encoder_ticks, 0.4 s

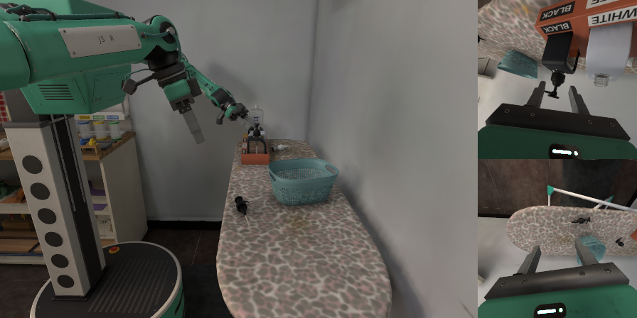R joints 65 73 -64 136 72 -83 47, 461 -297 1005, 33 8 -94, -25 97 0, 71. L joints 57 74 -89 111 33 -10 45, 588 316 870, 69 -49 -53, 53 84 -8, 48. Torso joints 650. Base. Camera 579 -910 1170, -4 94 -35, 100 4 -1
2787,2880,1320,3596,2866,1106,2582,71,2700,2886,1040,3317,2428,1932,2558,48,650,0,0,2048

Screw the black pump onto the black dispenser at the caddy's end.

2788,2879,1319,3596,2866,1106,2581,71,2859,2875,965,3340,2745,1747,2614,48,650,0,0,2048
